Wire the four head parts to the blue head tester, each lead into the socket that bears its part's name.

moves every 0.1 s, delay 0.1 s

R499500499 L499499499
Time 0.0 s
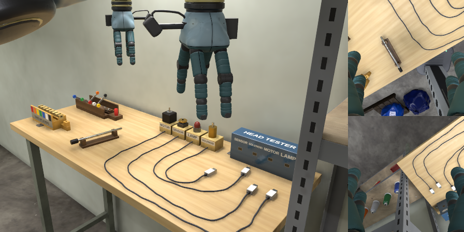C521 R509540371500600500478500597112t519434631i519566631m481566631r481434631e459498314 L459546489500600500522500402112t519566631i519434631m481434631r481566631e383484492

B502501504
B506504513
B513509526
R500500502 B519514540
B525518552
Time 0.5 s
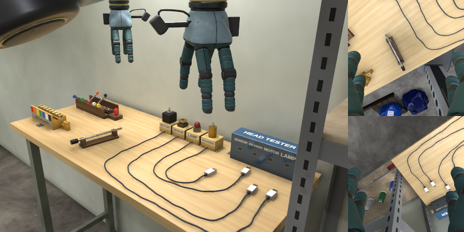C521 R513540384500600500471500596112t519434631i519566631m481566631r481434631e467498325 L455545499500600500529500404112t519566631i519434631m481434631r481566631e379484497

B529522561
B532525568
B534527574
B536527577
B536527578
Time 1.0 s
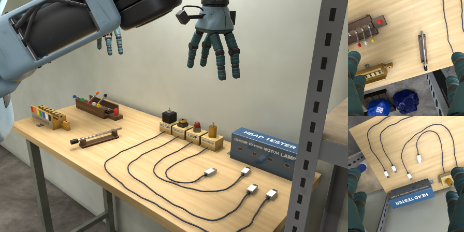C521 R519540439500600499448500585112t519434631i519566631m481566631r481434631e490498369 L434546535500600500552500414112t519566631i519434631m481434631r481566631e361484513

B535527576
B533526571
B530523564
B526519555
B521515544
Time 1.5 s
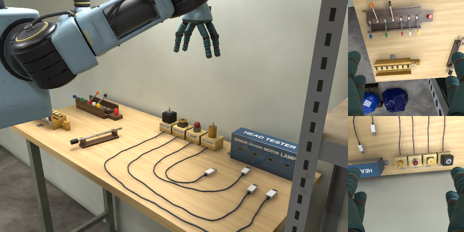C521 R511540492500600499428501570112t519434631i519566631m481566631r481434631e500498417 L405546565500600499571500430112t519566631i519434631m481434631r481566631e340484524

B515511532
B508506519
hold
hold
hold
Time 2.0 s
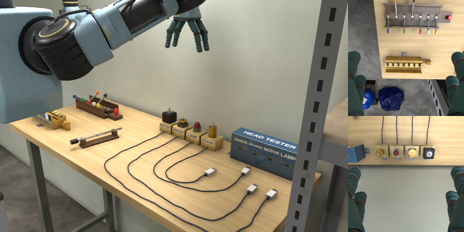C521 R507540504500600499424500565112t519434631i519566631m481566631r481434631e501498429 L397546570500600500576500435112t519566631i519434631m481434631r481566631e334484526

L500500499
hold
hold
hold
hold
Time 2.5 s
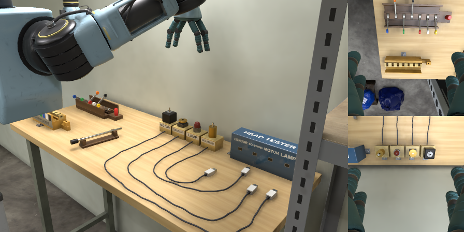C521 R508540505500600499424501565112t519434631i519566631m481566631r481434631e501498429 L397546570500600500576500435112t519566631i519434631m481434631r481566631e334484526

hold
hold
hold
hold
R503505491t500509500i500491500m500491500r500509500
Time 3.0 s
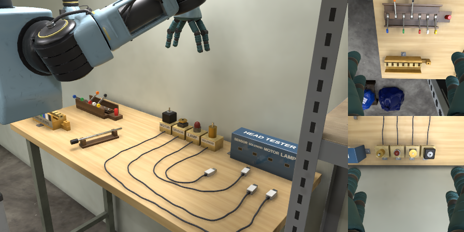C521 R508540504500600499424500565112t519434631i519566631m481566631r481434631e501498429 L397546570500600500576500435112t519566631i519434631m481434631r481566631e334484526

R507512482t500512500i500488500m500488500r500512500
R512521471t500511500i500489500m500489500r500511500
R516528462t500511499i500490499m500490499r500510499
R519534455t500511500i500489500m500489500r500511500
R521537450t500511500i500489500m500489500r500511500
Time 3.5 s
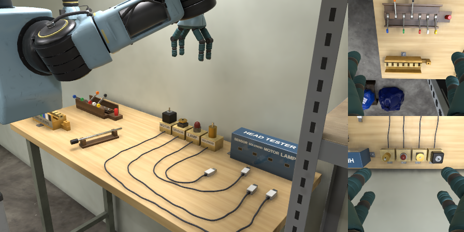C521 R512548494500600500424500565082t519452631i519550631m481550631r481450631e507502418 L397546570500600500576500435112t519566631i519434631m481434631r481566631e334484526

R522539447t500512500i500488500m500488500r500512500
R523540446t500512500i500489500m500489500r500511500
R523541446t500512500i500489500m500489500r500511500
R523541447t500512500i500488500m500488500r500511500
R522541447t500512500i500488500m500488500r500512500
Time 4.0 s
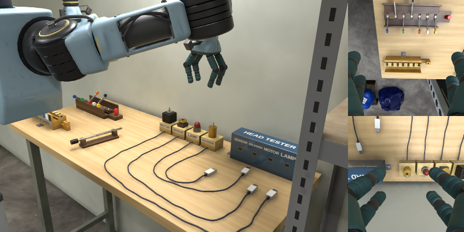C521 R522565473500600500424500565048t519470631i519534631m481534631r481466631e512510397 L397546570500600500576500435112t519566631i519434631m481434631r481566631e334484526

R522540447500501500500t500505500i500488500m500488500r500512500
R522540447t500506500i500494500m500494500r500506500
R522540447i500494500m500494500r500506500
R522541447t500505499i500493498m500493498r500507498
R522541447t500512496i500482494m500482494r500519494
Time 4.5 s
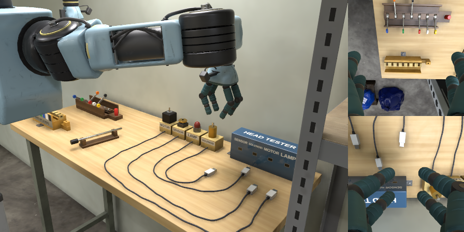C521 R532581452500600500424499565026t519480631i519522631m481522631r481478631e511520378 L397546570500600500576500435112t519566631i519434631m481434631r481566631e334484526

R523541447t500499500i500499500m500499500r500501500
R522541447t500497501r500497501
R522541447
R521540449
R518535456
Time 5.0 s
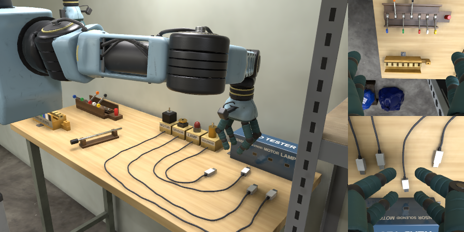C521 R541598432499600500424499566024t519480631i519520631m481520631r481480631e505527366 L397546570500600500576500435112t519566631i519434631m481434631r481566631e334484526

R515528464
R511520474
R507514481
R503509489
R501504494
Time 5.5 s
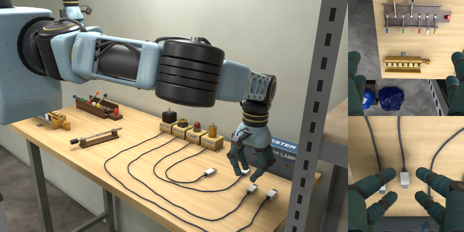C521 R546607421499600500424500565024t519480631i519520631m481520631r481480631e503529362 L397546570500600500576500435112t519566631i519434631m481434631r481566631e334484526

hold
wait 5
R498498500
hold
hold
hold
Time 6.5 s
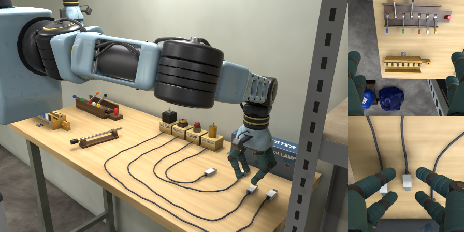C521 R546607420500600500424500566024t519480631i519520631m481520631r481480631e503529361 L397546570500600500576500435112t519566631i519434631m481434631r481566631e334484526

hold
R499507500500499500500
R499515500500498499500
R499525500500497499500
R499530500500496499500
R499529500
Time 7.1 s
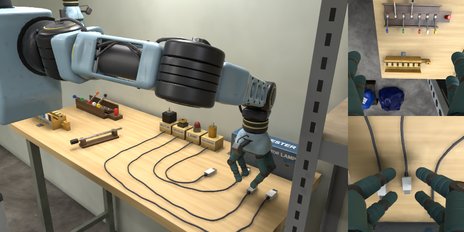C521 R546612421500600500423500564024t519480631i519520631m481520631r481480631e504529363 L397546570500600500576500435112t519566631i519434631m481434631r481566631e334484526

R498524499
R498518499
R499512499
R499507500
hold
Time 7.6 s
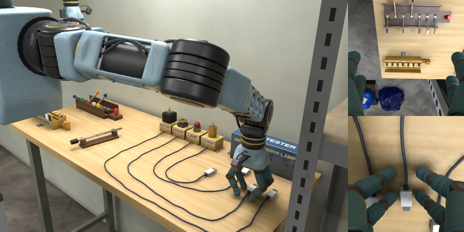C521 R546621421500600500422500562024t519480631i519520631m481520631r481480631e505530366 L397546570500600500576500435112t519566631i519434631m481434631r481566631e334484526

hold
hold
R500501499t500505500i500496500m500496500r500504500
R500500499
R500499499t500505500m500495500r500504500
Rt500505500i500496500m500495500r500504500
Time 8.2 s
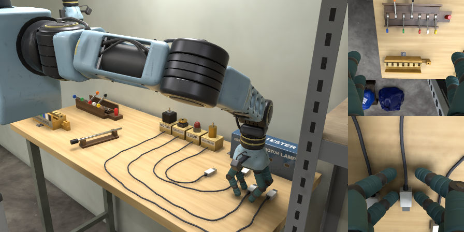C521 R546621421500600500422501562019t519483631i519517631m481517631r481483631e506530366 L397546570500600500576500435112t519566631i519434631m481434631r481566631e335484526

Rt500505500i500496500m500495500r500504500
Rt500505500i500496500m500498500r500502500
Rt500505500i500496500m500501500r500499500
Rt500505500i500496500m500501500
Rt500505500i500496500
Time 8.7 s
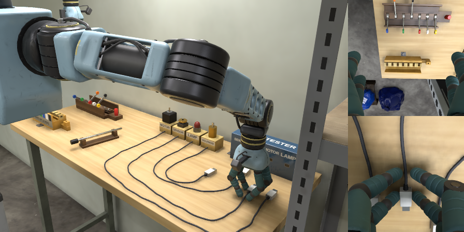C521 R546620421501600500422501562006t519490631i519512631m481515631r481484631e505530366 L397546570500600500576500435112t519566631i519434631m481434631r481566631e334484526

Rt500505500i500496500
Rt500505500i500496500
Rt500506500i500495500
Rt500506500
R499500500t500506499i500493499
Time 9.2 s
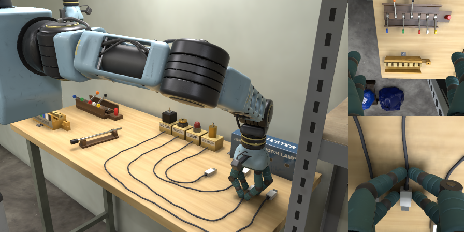C521 R546620421501600500422501562000t519494633i519510632m481516631r481483631e505530366 L397546570500600500576500435112t519566631i519434631m481434631r481566631e334484526

R498496502t500505498i500496498m500498499r500502499
R498491504t500517490i500476487m500478490r500522491
R497485507t500529480i500460470m500462475r500538476
R497480511t500536471i500452455m500454462r500546463
R494481521
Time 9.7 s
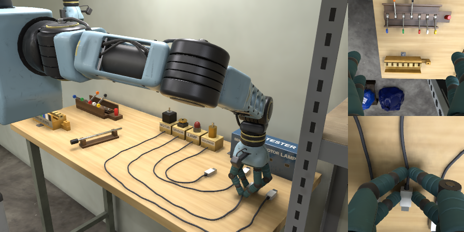C521 R546617422501600500422501562000t519496632i519509632m481513630r481487630e505529365 L397546570500600500576500435112t519566631i519434631m481434631r481566631e334484526

R491484533500501500500t500533473i500454456
R489489545500502500500e516493530
R488492552500503501500e518493538
R488495554e517493540
R488496550501502500500e513496540
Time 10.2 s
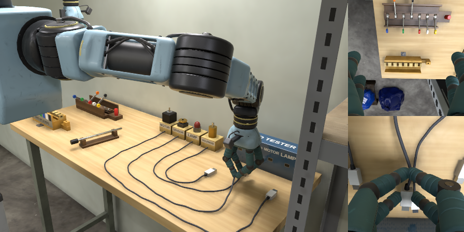C521 R542612437500600500423500564000t519498631i519508632m481513630r481487630e510527376 L397546570500600500576500435112t519566631i519434631m481434631r481566631e334484526

R489496542501502500500e510496534
R491497532t499532474
R493497523
R495498516500501500500
R497499509
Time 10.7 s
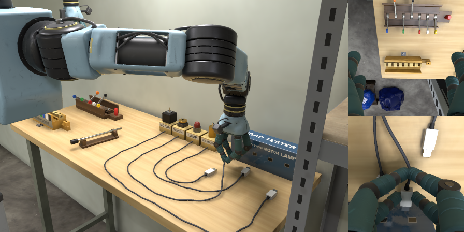C521 R539611452500600500424500566000t519498631i519508632m481513630r481487630e513526387 L397546570500600500576500435112t519566631i519434631m481434631r481566631e334484526

Rt500532474
hold
R499499500
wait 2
R504499503500497499500
R507499507499494499500
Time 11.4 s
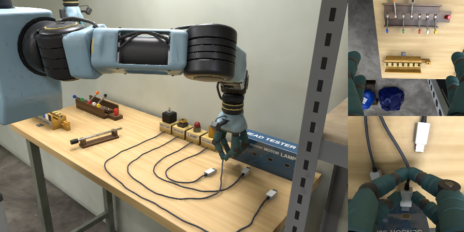C521 R538611454500600500425500566000t519498631i519508632m481513630r481487630e513526388 L397546570500600500576500435112t519566631i519434631m481434631r481566631e334484526

R509499508499494499500
R508499507
R507499507
R506499507
R506499507
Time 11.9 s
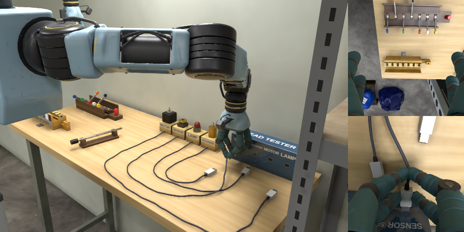C521 R541611457501600499421501562000t519498631i519508632m481513630r481487630e514526392 L397546570500600500576500435112t519566631i519434631m481434631r481566631e334484526

R508499509
R510500511
R509500511
R509500510
hold
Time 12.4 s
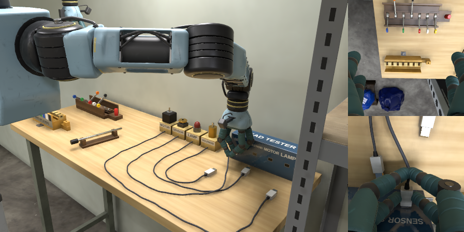C521 R543611459501600498421502561000t519499630i519508632m481513630r481487630e514527396 L397546569500600500576500435112t519566631i519434631m481434631r481566631e335484526

hold
hold
hold
hold
R502500503
R499500500
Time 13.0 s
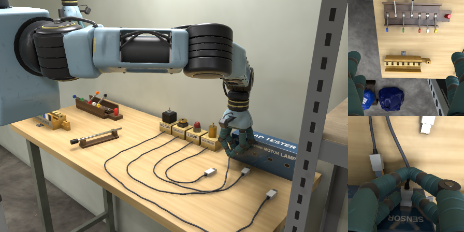C521 R543611459501600498421502561000t519499630i519508632m481513630r481487630e514527396 L397546569500600500576500435112t519566631i519434631m481434631r481566631e335484526

R498500499
R498500499
hold
hold
hold
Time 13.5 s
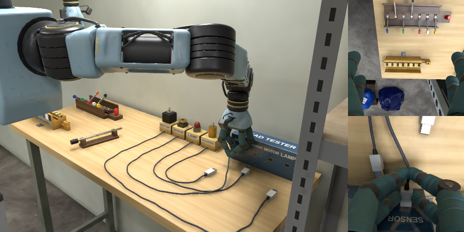C521 R543611459501600499421502561000t519498630i519508632m481513630r481487630e514526394 L397546570500600500576500435112t519566631i519434631m481434631r481566631e335484526

hold
R498499499t500531475i500454457m500456463r500543464
Rt500522484i500464471m500464475r500535476
R497500498t500500496i500489491m500486493r500513493
R497499498t500483500i500510499m500505500r500495500
R496494497t500481501i500514500m500508501r500492501
R496488495t500483502i500516502m500508501r500492501
